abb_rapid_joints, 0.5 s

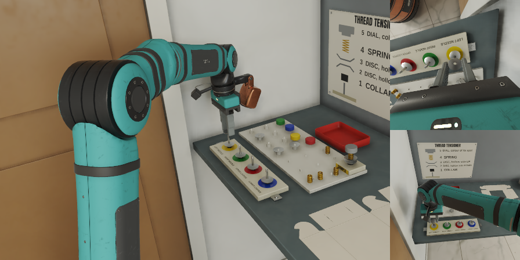R joints -49 14 91 0 75 48, 543 554 76, 0 0 -100, -2 100 0, 31. Camera 163 -444 600, 24 87 -43, 94 -32 -14
MoveAbsJ [-49.1,14.3,91.0,-0.3,74.6,48.2], vmax, fine, tool0;
g_MoveTo 31.0;

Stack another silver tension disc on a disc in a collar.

MoveAbsJ [-49.1,14.4,92.2,-0.2,73.4,48.2], vmax, fine, tool0;
g_MoveTo 25.1;
